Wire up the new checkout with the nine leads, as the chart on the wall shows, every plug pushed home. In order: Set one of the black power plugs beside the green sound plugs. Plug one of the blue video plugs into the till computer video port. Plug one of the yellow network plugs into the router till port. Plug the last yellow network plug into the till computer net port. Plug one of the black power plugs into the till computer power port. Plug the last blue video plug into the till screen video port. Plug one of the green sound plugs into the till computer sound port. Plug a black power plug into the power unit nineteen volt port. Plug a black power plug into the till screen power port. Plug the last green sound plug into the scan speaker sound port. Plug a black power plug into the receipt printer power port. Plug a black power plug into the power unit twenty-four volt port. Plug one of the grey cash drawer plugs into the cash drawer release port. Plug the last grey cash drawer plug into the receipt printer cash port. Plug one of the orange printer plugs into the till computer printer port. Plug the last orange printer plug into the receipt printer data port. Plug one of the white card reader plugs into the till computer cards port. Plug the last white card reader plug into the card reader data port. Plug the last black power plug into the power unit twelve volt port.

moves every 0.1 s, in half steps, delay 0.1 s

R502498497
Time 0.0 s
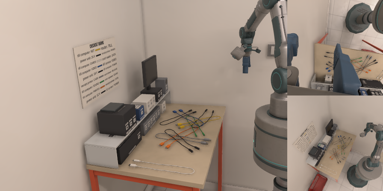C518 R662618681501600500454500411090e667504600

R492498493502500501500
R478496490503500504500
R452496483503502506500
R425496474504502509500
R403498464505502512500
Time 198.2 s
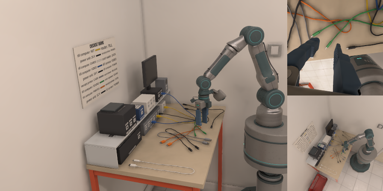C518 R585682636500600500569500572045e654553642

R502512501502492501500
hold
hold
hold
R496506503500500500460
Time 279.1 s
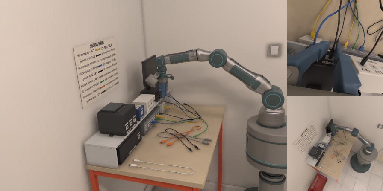C518 R526657703499600495464495407019e616588673

R499464497
R504454493500498500500
R511454483502492501526
R533464449502472501500
R556476412503454499500
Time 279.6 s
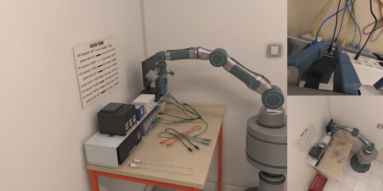C518 R530648696499600495477495403045e619583670

R569488392503446499500
R570494390503444499500
R564506396501446498500
R563516400500446500500
R561530403500448500500
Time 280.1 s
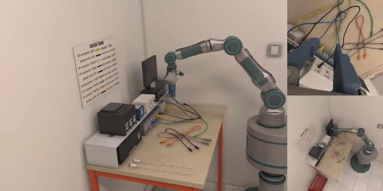C518 R545649671501600498522498402045e636565655

R560540405500450500500
R558550408501450498500
R557556410500450500500
R557556410500452500500
R557556410500452500500
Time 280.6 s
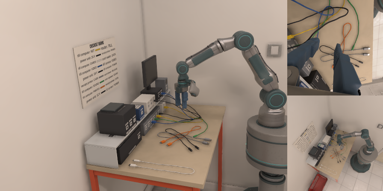C518 R561664644501600500566500425045e645558645

R557556410500450500500
R556556412497452501500
R552558419497456501500
R542560432500464500500
R528550454500476500500
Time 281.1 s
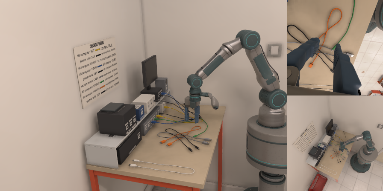C518 R572678624500600501589500454045e648558637

R516536475498486499500
R509518491
hold
hold
hold
hold
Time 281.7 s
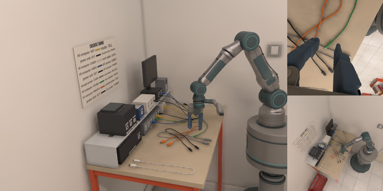C518 R574684621501600500592500460045e646559635

hold
R502496501
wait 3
R502506508499498502460
R502518517499496502460
R504532525500496500460
R503540527500496500467
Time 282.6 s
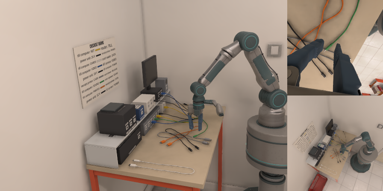C518 R574687624500600500592500462008e644560636

R503536520
R501526510
R503516502
R502510501
R502504501
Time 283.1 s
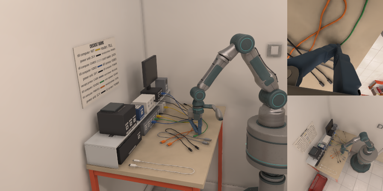C518 R574694626500600500593500463000e640562636

hold
hold
R503500502
R508500502
R520500504500498500500
R534500505500496500500
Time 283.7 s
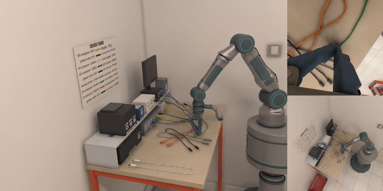C518 R574694627500600500593500463000e641561637

R543500505501488498500
R545500502503478499500
R540500497500462500500
R533500493500448500500
R531500494501446498500
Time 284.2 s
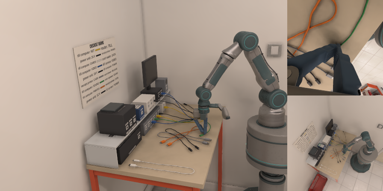C518 R584694627500600500599500489000e647558637

R532500495501450498500
R542500498500466500500
R551500499500480500500
R550500496501486498500
R538502489501488498500
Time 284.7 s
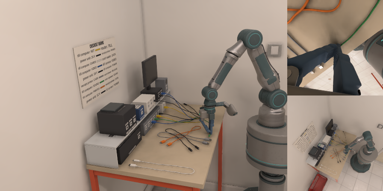C518 R594694625500600500599500517000e653555636

R520502484501486498500
R509500480501486498500
R502500485500490500500
R500502491498494499500
hold
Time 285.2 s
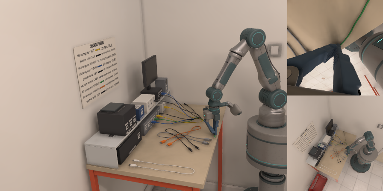C518 R596694622500600501596500526000e653555635

R501500498500500500500
hold
hold
hold
R502494501
